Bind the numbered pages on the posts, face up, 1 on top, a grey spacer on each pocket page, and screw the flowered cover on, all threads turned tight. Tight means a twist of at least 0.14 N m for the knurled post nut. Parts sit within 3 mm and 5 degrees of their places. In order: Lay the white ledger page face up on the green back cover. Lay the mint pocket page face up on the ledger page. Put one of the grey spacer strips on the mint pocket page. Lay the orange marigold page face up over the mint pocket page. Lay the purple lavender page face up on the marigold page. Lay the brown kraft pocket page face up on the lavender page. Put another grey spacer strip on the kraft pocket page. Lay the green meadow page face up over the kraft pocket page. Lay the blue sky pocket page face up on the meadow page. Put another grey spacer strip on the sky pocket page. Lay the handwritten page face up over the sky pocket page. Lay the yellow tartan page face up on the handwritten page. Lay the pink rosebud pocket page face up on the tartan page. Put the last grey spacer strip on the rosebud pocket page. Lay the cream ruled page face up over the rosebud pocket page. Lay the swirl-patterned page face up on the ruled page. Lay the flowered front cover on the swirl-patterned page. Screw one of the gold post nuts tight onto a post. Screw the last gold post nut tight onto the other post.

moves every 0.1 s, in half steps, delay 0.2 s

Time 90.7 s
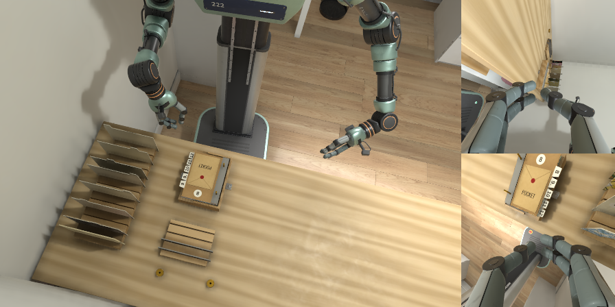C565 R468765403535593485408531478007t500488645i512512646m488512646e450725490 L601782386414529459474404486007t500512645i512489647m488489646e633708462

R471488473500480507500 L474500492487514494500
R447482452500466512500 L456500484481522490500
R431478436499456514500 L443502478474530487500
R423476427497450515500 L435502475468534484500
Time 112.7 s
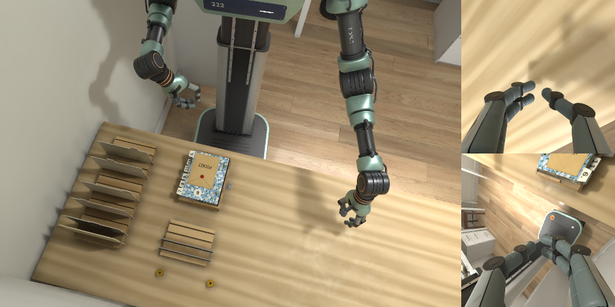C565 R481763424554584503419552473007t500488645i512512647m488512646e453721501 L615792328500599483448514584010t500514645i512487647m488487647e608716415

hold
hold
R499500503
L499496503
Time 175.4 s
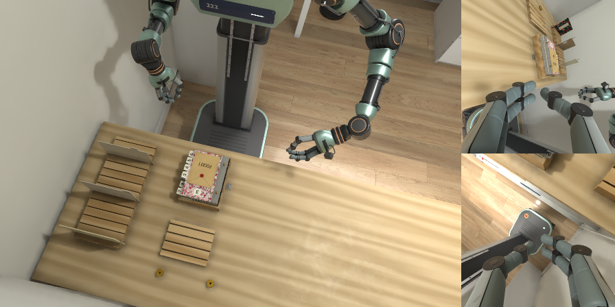C565 R463774434529595495412525459007t500488645i512513647m488512647e452736514 L571775383414548482448420531006t500512645i512489647m488489646e638713463

B495500526
R498500501 B497500513
hold
hold
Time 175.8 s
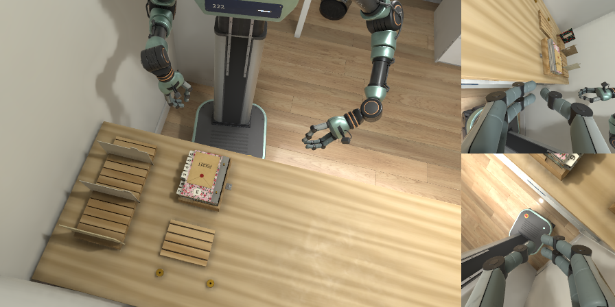C565 R471774430530595498418525449007t500488645i512513647m488512647e450736509 L584775392417549472445420524006t500512645i512489647m488489646e641713480

hold
hold
hold
hold
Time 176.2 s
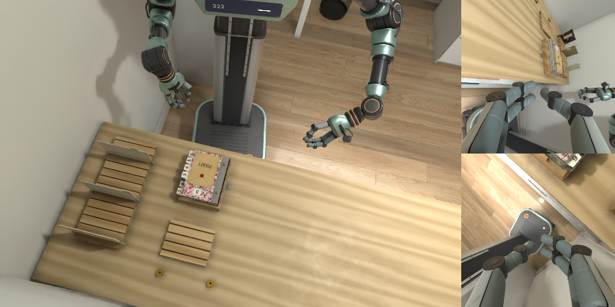C565 R471774430530595498418525449007t500488645i512513647m488512647e450736509 L584775393417549472445420524006t500512645i512489647m488489646e641713481

R497498499 L497498502
R487494489498496501500 L488500495496506498500
R473488477498492504500 L476502486491514496500
R453482455497488506500 L459506477484524493500
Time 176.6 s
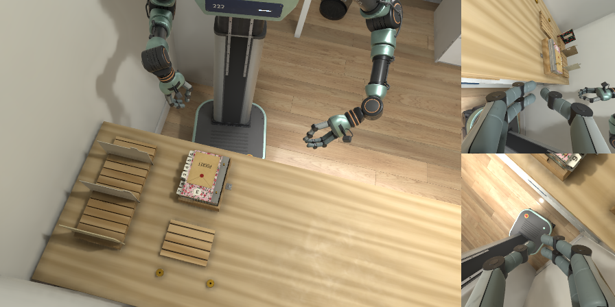C565 R471774430530595498418525449007t500488645i512513647m488512647e450736508 L584775393417549472445420524006t500512645i512489647m488489646e641713481

R437476439496482509500 L445508469478532490500
R427472429496478509500 L435510464472538488500
R426470428496478509500 L431510461471540487500
R426468428494478510500 L431510461470540485500
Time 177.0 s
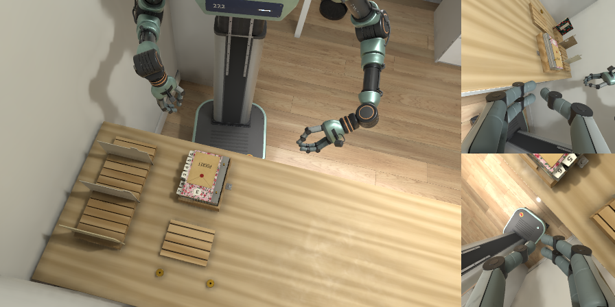C565 R463770422526597498422520441007t500488645i512513647m488512647e436736498 L577776389416550479446426541006t500512645i512489647m488489646e632723476

R427468429493478511500 L432510463470540485500
R424470429493476511500 L431510464470542488500
R428476431494474513500 L433510465471540487500
R429484430491466517500 L432510463471540487500
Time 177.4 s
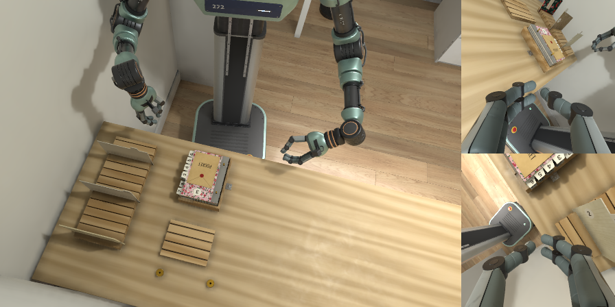C565 R446764406519598499432512428007t500488645i512513647m488512647e421732480 L562779380417555493457444570006t500512645i512489647m488489646e613736463

R430496432489458520500 L431510461471540487500
R438508441489456520500 L432510463471540487500
R450514453489458520500 L431508464471540487500
R465512467489466518500 L432508466470540488500
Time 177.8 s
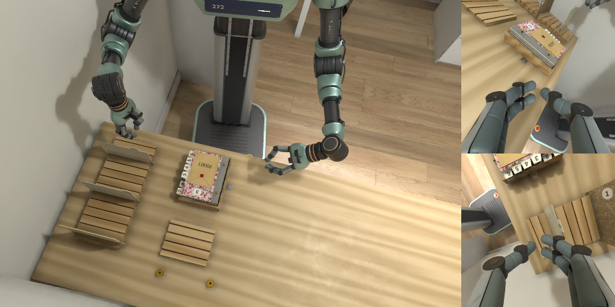C565 R431761390509600496451501413007t500488645i512513647m488512647e418730467 L547782372422563505476464590006t500512645i512489647m488489646e595739449

R478508478492476514500 L432508466469542486500
R490502490497488506500 L437508467471538487500
L440506468474536487500
L454506476481528490500
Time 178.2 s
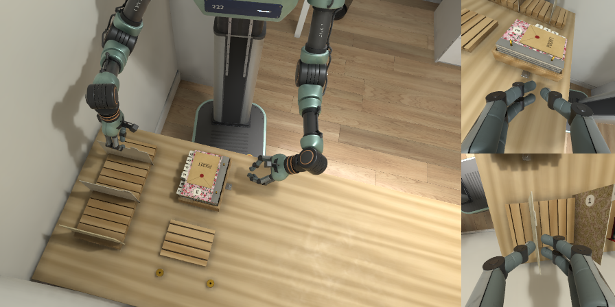C565 R423764382499600491473491404008t500488645i512513647m488512647e420731463 L535784365430570512499483598006t500512645i512489647m488489646e578736436

R502498503 L469504483485518495500
L487502494492508498500
hold
hold
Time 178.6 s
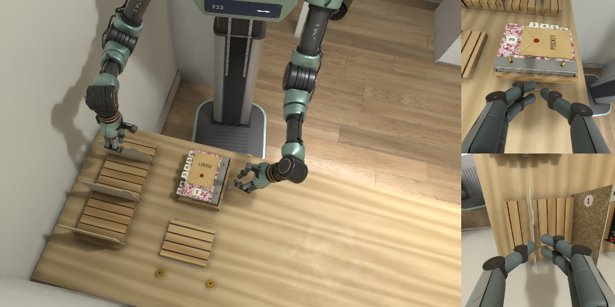C565 R421764381498600490476490403008t500488645i512513647m488512647e421731462 L523786358440578515523499597006t500512645i512489647m488489646e568732428

hold
hold
hold
L504498502
R504496502
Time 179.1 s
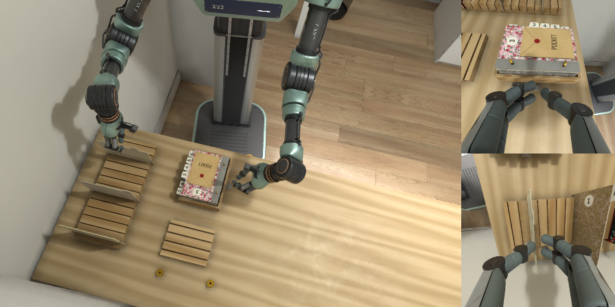C565 R422764381498599490476490403008t500488645i512513647m488512647e420731462 L522786358440579515524500597006t500512645i512489647m488489646e568731428

L504498502
hold
hold
hold
R502510503498498501500
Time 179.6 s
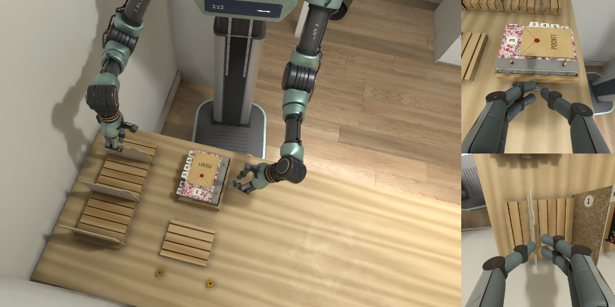C565 R422764381498600490476490403008t500488645i512513647m488512647e421731462 L523786358440579515524500597006t500512645i512489647m488489646e568731428

R503522505
R502536508
R501540506500498500500
R501536506t500503499i500497499m500497499
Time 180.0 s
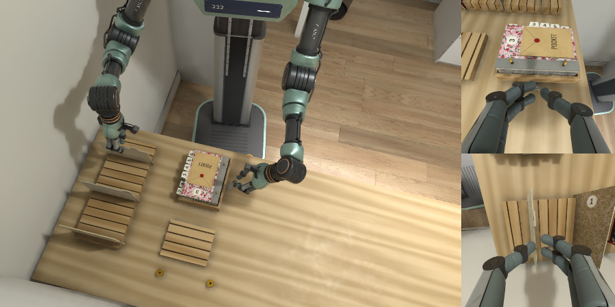C565 R422766381497599490477489403008t500488645i512513647m488512647e421731464 L523786358440579515524500597006t500512645i512489647m488489646e568731428

R501526506t500503500i500497500m500496500
R503512505t500504500i500495500m500495500
R502502503t500504500m500495500
Rt500504500i500495500m500496500
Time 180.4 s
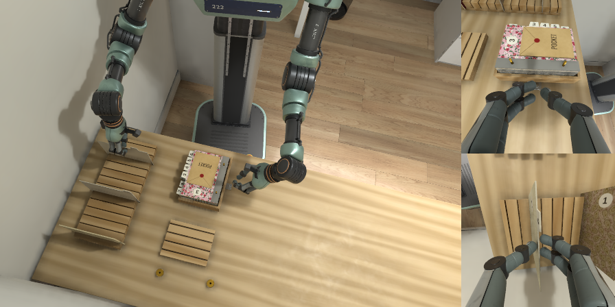C565 R422775382498599490478490403003t500490645i512510646m488509647e423733466 L523786358440579515524500597006t500512645i512489647m488489646e568731428

Rt500503499i500498499m500497499
Rt500511494i500491496m500490495
Rt500520488i500485492m500483491
Rt500522487i500483491m500482490
R501494502m500481490
R502480503
R505464501499500498500
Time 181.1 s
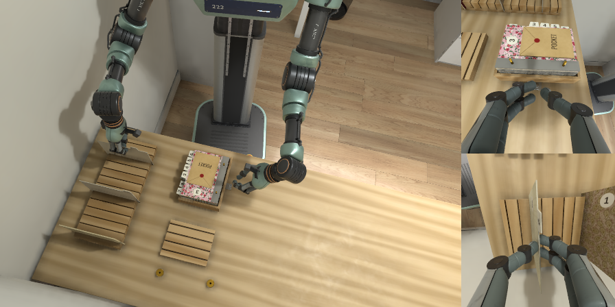C565 R422775382498599490478489403000t500493644i512506646m488506646e424733466 L523786358440579515524500597006t500512645i512489647m488489646e568731428

R520448495498500489500
R540442489499500478500
R566448482500500463500
R584456477498498453500
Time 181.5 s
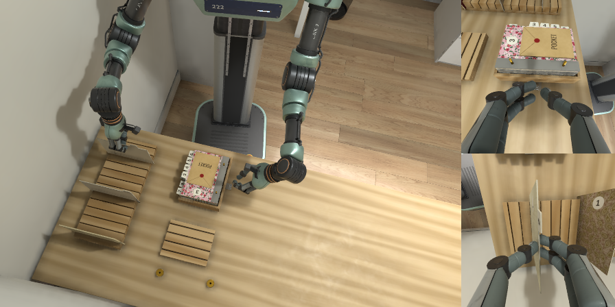C565 R424768382501599489477490403000t500493644i512506646m488506646e421732465 L523786358440579515524500597006t500512645i512489647m488489646e568731428

R593462474498498448500
R592466475498500448500
R593468474499502447500
R592470475502504448500
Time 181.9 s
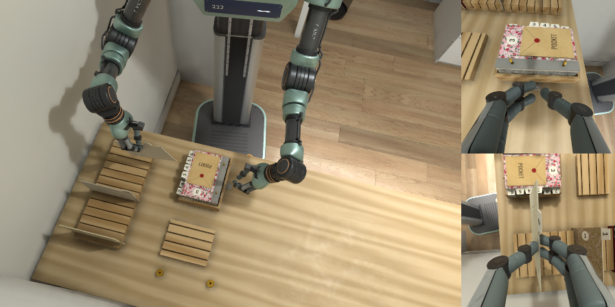C565 R440759377531594489476496403000t500493644i512506646m488506646e421730459 L523786358440579515524500597006t500512645i512489647m488489646e568731428

R582478478509510451500
R571486482515516454500
R553498488524524461500
R534510494531528470500
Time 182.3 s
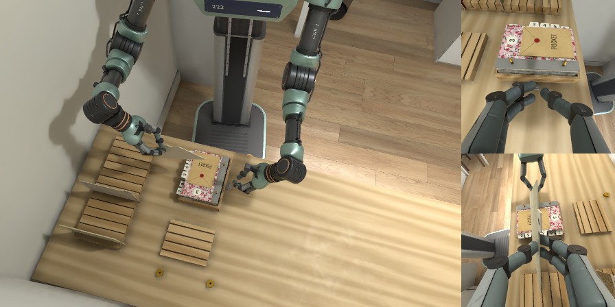C565 R459753372562577489473508404000t500493644i512506646m488506646e426731454 L523786358440579515524500597006t500512645i512489647m488489646e568731428

R522518499537530476500
R514520501539530480500
R512522500538530482500
R510522501538530482500
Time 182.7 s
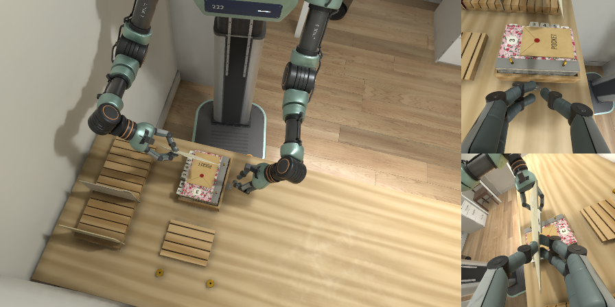C565 R468754370577563491460536416000t500493644i512506646m488506646e430733453 L523786358440579515524500597006t500512645i512489647m488489646e568731428

R511522503540532481500
R513520502538530482500
R513526502538532482500
R512530500538530482500
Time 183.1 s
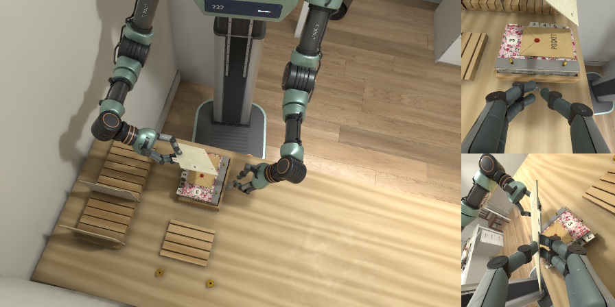C565 R470759369583555490451563440000t500493644i512506646m488506646e432734454 L523786358440579515524500597006t500512645i512489647m488489646e568731428

R511538503538530482500
R513544502538530482500
R511550503537530483500
R510550501535526484500
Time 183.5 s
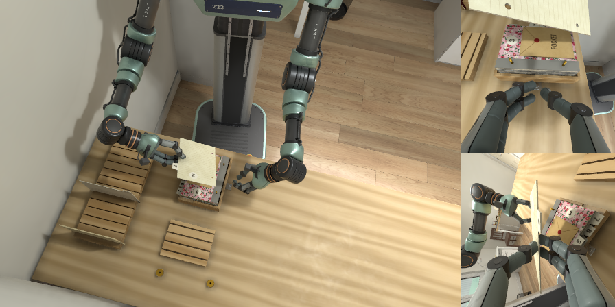C565 R473766369587547486451583473000t500493644i512506646m488506646e434735456 L523786358440579515524500597006t500512645i512489647m488489646e568731428

R508542502528522488500
R507528500518514492500
R504512502508508498500
hold
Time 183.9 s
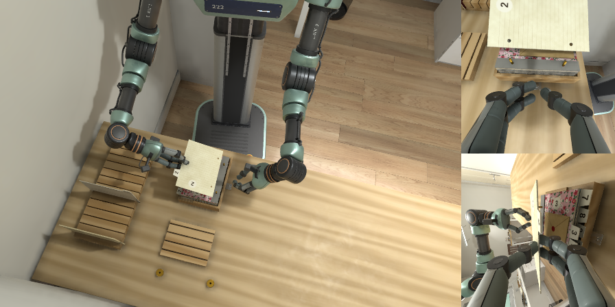C565 R475776369589542480458591504000t500493644i512506646m488506646e437737458 L523786358440579515524500597006t500512645i512489647m488489646e568731428

hold
R511504498500498500500
R520508495
R523512496
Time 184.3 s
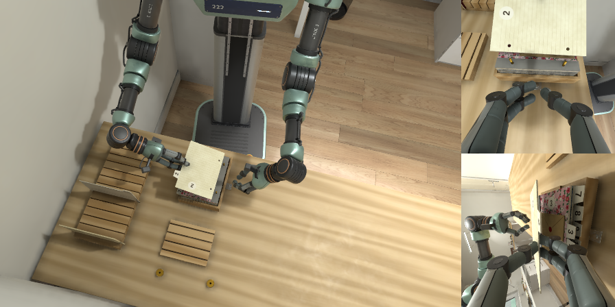C565 R475778369588541479460591509000t500493644i512506646m488506646e437737459 L523786358440579515524500597006t500512645i512489647m488489646e568731428

R517512497
R512514500
R504514502499500503500
R499516503501500506500
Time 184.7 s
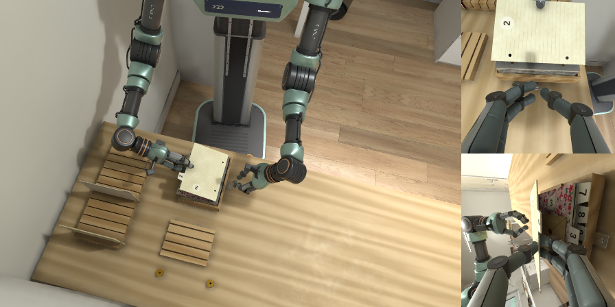C565 R479780368589541479460591509000t500493644i512506646m488506646e440738457 L523786358440579515524500597006t500512645i512489647m488489646e568731428

R499514503502500508500
R501508502501500506500
hold
hold
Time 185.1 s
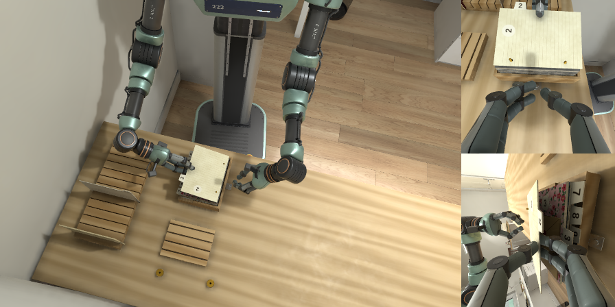C565 R479784368588544480457590509000t500493644i512506646m488506646e442738456 L523786358440579515524500597006t500512645i512489647m488489646e568731428

R499498503
hold
hold
R499502503501500506500
R499504503504500511500
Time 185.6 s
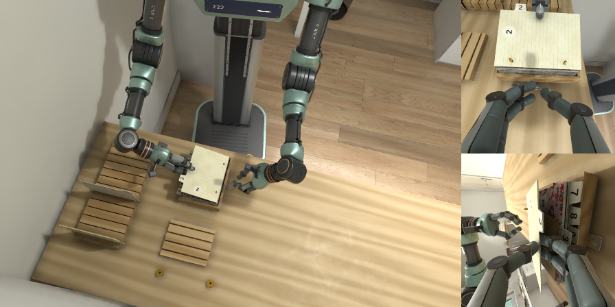C565 R479785368587545480456589510000t500494644i512506646m488506646e442738456 L523786358440579515524500597006t500512645i512489647m488489646e568731428

R499506503504500514500
R499508503505500516500
R499508503505500516500
R498506501503500512500t500515492i500487494m500485492
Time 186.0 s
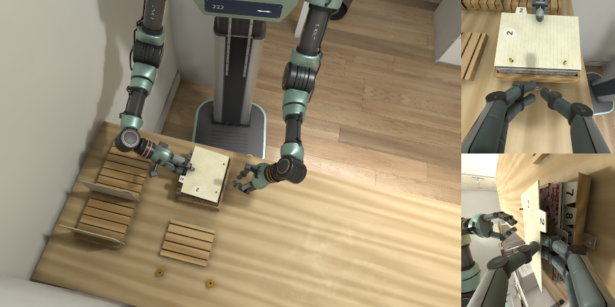C565 R479786368583552481449585511000t500494644i512507646m488506646e442738456 L523786358440579515524500597006t500512645i512489647m488489646e568731428

R498504501502500508500t500505498i500495498m500494498
Rt500499500i500501500m500501500 L501498502
Rt500498500i500502500m500502500
Rt500497500i500503499m500503499
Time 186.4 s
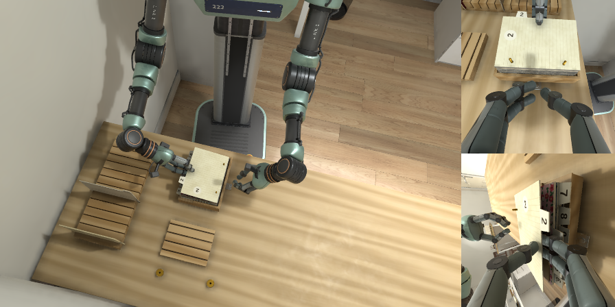C565 R479788368579559482443581513000t500493644i512507647m488507647e444738456 L523786358440579515524500597006t500512645i512489647m488489646e568731428

hold
Ri500503500
Ri500504501
Ri500505501
hold
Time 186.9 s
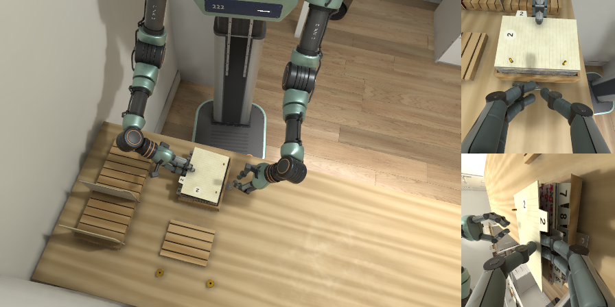C565 R479788368579559482442581513003t500489645i512508645m488510646e444738456 L523786358440579515524500597006t500512645i512489647m488489646e568731428

R498498504i500506501
R485494506m500501501
R471484510500502500500t500500499
R466452508498498501500t500501499i500505501
R468422500496492505500t500501500i500500501m500499500
R458426487492476514500t500499501i500498500m500501499
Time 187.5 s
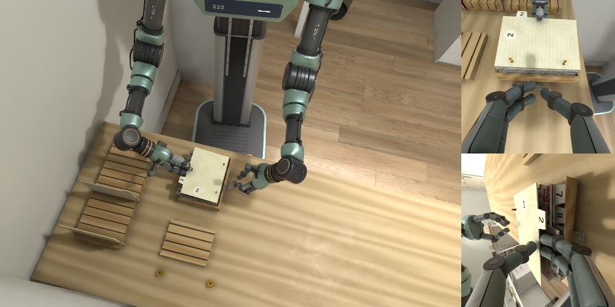C565 R476787369578560482442580514005t500489644i512512646m488511647e442738457 L523786358440579515524500597006t500512645i512489647m488489646e568731428

R445444477487462521500t500498501i500498500
R437460472485454525500t500498501
R436464470484452528500t500498501m500501500
R438466473484454528500
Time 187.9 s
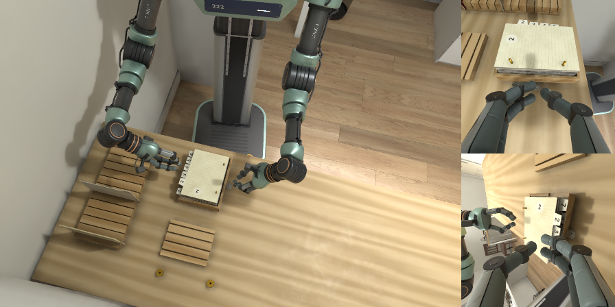C565 R468774367576564488436576503005t500489644i512512647m488511646e435734451 L523786358440579515524500597006t500512645i512489647m488489646e568731428

R439466475484454528500
R439470475486454527500
R438474473484452528500
R439482475484454528500
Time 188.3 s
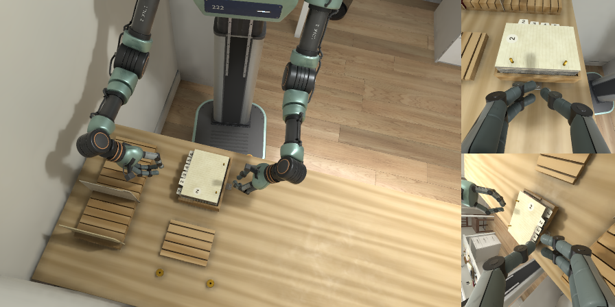C565 R452767360561579505427559466007t500487645i512512646m488512646e433726436 L523786358440579515524500597006t500512645i512489647m488489646e568732428

R438486473484454528500
R439492475484454528500
R438496473482452529500
R439500475484452528500
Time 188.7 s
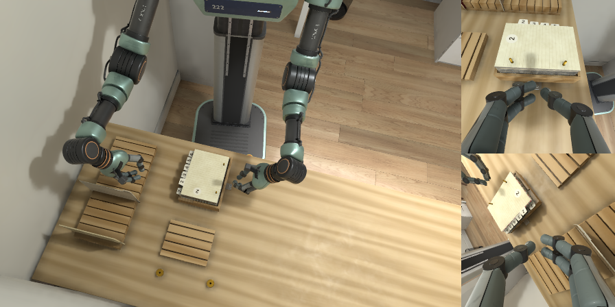C565 R438763354541590513433540437008t500487645i512512646m488512646e433717424 L523786358440579515524500597006t500512645i512489647m488489646e568732428

R438498476484452528500
R440500477484454528500
R447500480485458525500
R459498485488468519500
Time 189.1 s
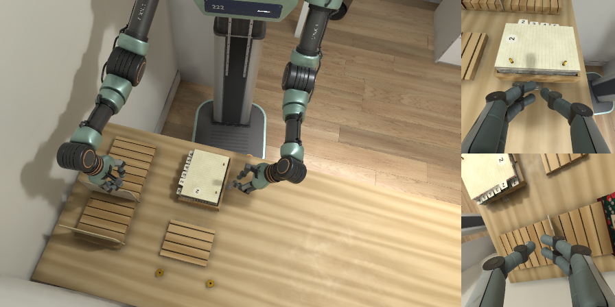C565 R424763348518598512454519413008t500487645i512512646m488512646e434711418 L523786358440579515524500597006t500512645i512489647m488489646e568732428

R469498490490478515500
R486500496495488507500
hold
hold
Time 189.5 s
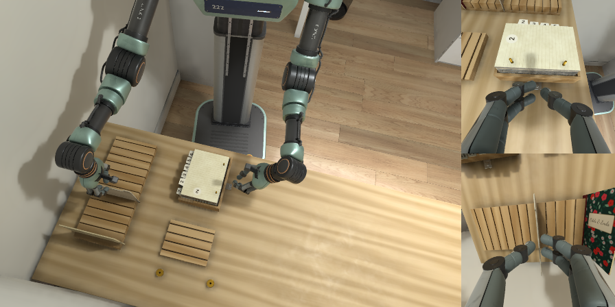C565 R414764344502600505475506403008t500487645i512512646m488512646e434710418 L523786358440579515524500597006t500512645i512489647m488489646e568732428

hold
R502496503
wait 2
R503496505
hold
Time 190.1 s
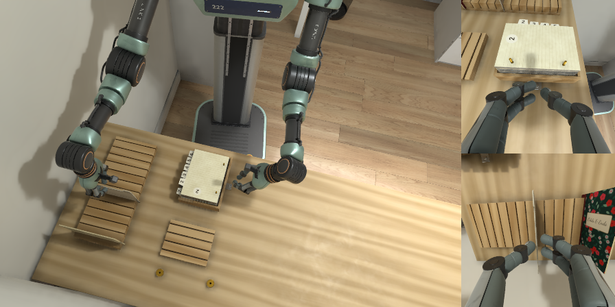C565 R413764344501600505477505403008t500487645i512512646m488512646e434710418 L523786358440579515524500597006t500512645i512489647m488489646e568732428

hold
hold
R500508504
R499522505
R499536510498500501500
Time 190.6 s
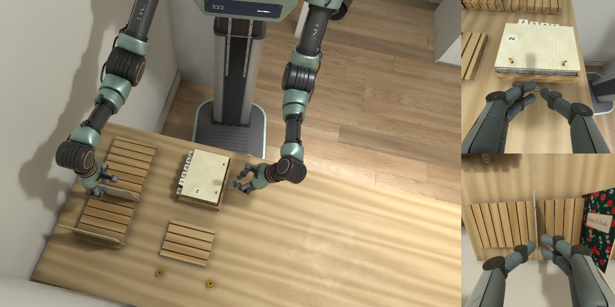C565 R413764344501600505477505403008t500487645i512512646m488512646e434711418 L523786358440579515524500597006t500512645i512489647m488489646e568732428

R499542510t500502500i500498500m500498500
R502538511t500503499
R502524508t500503500i500497500
R503512505t500504500i500495500m500496500
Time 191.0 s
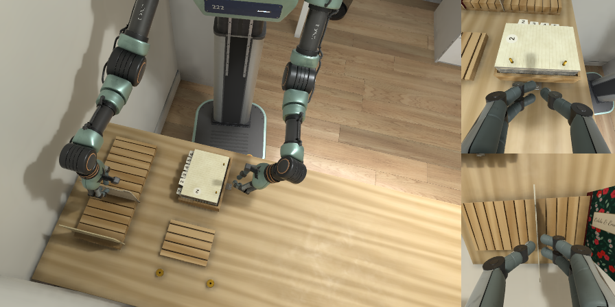C565 R413770345500600504477504403008t500487645i512512646m488512646e434713420 L523786358440579515524500597006t500512645i512489647m488489646e568732428

Rt500504500
Rt500504500i500495500m500496500
Rt500501500i500499500m500499500
Rt500509495i500492496m500493497
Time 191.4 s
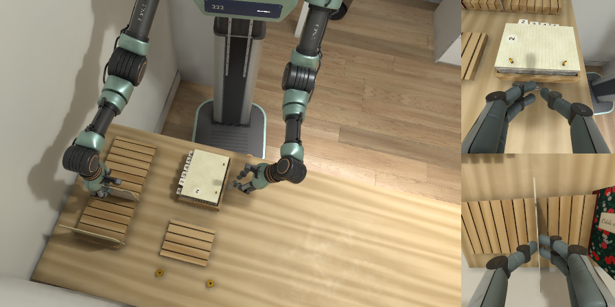C565 R413775346500600504477504403000t500492646i512508647m488508647e434713421 L523786358440579515524500597006t500512645i512489647m488489646e568732428

Rt500518489i500486492m500487493
Rt500523486i500482490m500483491
R502494503
R502480503t500521488i500482491
R505464501499500498500
R521448497497502488500
R541440490496502477500
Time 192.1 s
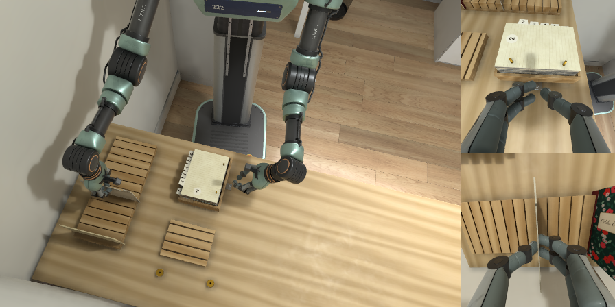C565 R413773346500600504477504403000t500494644i512506646m488506646e434714421 L523786358440579515524500597006t500512645i512489647m488489646e568732428

R563446482492502466500
R582458478491502457500
R592462475490502450500
R594464475489504449500
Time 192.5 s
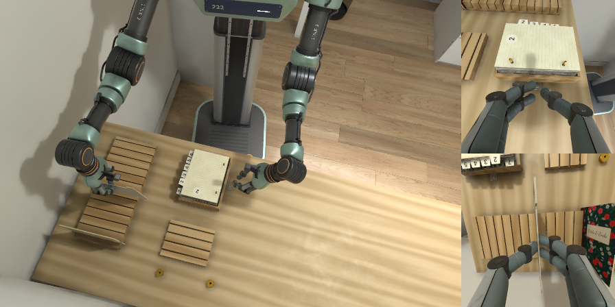C565 R421763343515599501477504403000t500494644i512506646m488506646e433712420 L523786358440579515524500597006t500512645i512489647m488489646e568732428

R593466476490506450500
R591470482494508450500
R587476491501514451500
R576488504511520455500
